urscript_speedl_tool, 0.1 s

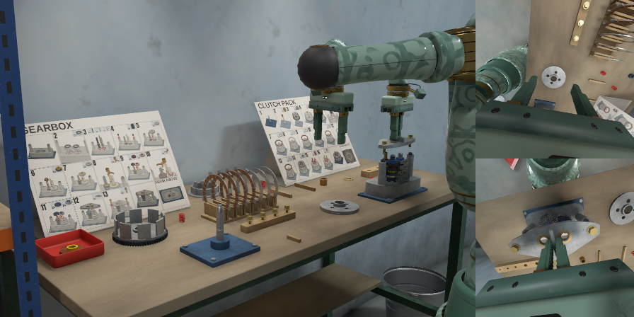R 484 283 1593, 0 100 -1, -73 -1 -68, 8. L 242 249 1369, -1 100 0, -66 -1 75, 67. Base. Camera 466, 0 22 98, 100 0 0

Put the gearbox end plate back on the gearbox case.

speedl(in_tool([0.011, 0.012, -0.004, 0.00, 0.00, 0.00]), a=5) # right
rq_move(255) # right
speedl(in_tool([0.000, 0.000, 0.000, 0.00, 0.00, 0.00]), a=5) # left
rq_move(99) # left
set_base([0.000, 0.000, 0.00])
